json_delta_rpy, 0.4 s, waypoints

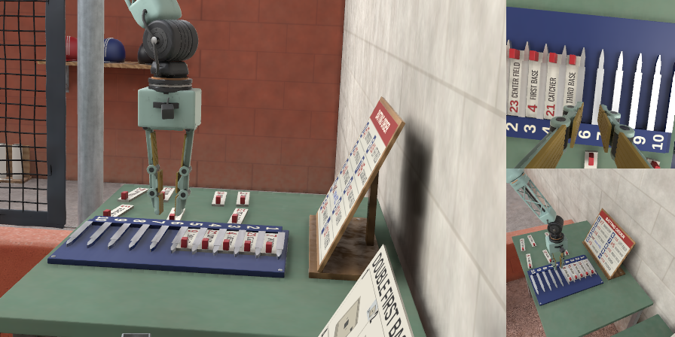R 725 -385 83, 1 -1 -100, -100 4 -1, 30. Camera 1005 -2039 489, -6 98 -19, 100 7 4

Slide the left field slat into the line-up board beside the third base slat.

{"arm": {"position": {"x": -66.2, "y": 128.8, "z": -0.1}, "rotation": {"roll": 0.7, "pitch": 1.1, "yaw": -2.8}}}
